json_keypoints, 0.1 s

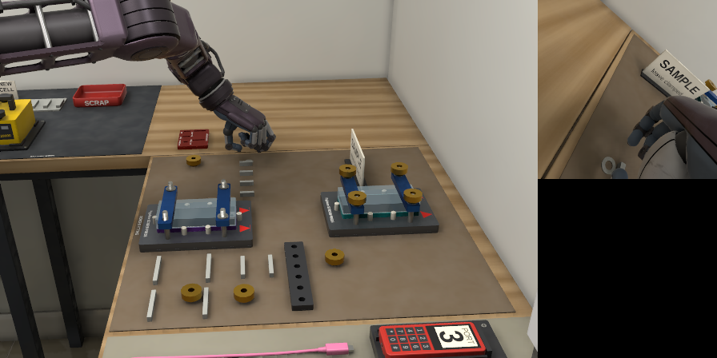R 591 6 21, 0 1 -100, 85 -53 -1, 15, tips 14 20 91, 14 59 92, 6 37 62, -8 33 55, -18 32 50. Base. Camera 190 -968 537, 36 80 -48, 91 -42 -2
{"arm": {"points": [591.3, 5.7, 141.1, 575.9, 15.5, 21.2, 605.6, -2.9, 21.0], "thumb": [14.1, 20.0, 91.0], "index": [14.0, 58.7, 91.8], "middle": [5.5, 36.6, 62.0], "ring": [-8.5, 33.2, 54.9], "little": [-17.6, 32.4, 49.6]}, "base": [0.0, 0.0, 0.000]}

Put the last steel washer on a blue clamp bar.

{"arm": {"points": [591.3, 5.1, 124.4, 575.9, 14.9, 4.5, 605.6, -3.5, 4.3], "thumb": [14.2, 20.0, 91.0], "middle": [5.5, 36.6, 62.1], "ring": [-8.6, 33.4, 54.4], "little": [-17.3, 32.5, 49.6]}, "base": [0.1, -0.1, 0.000]}
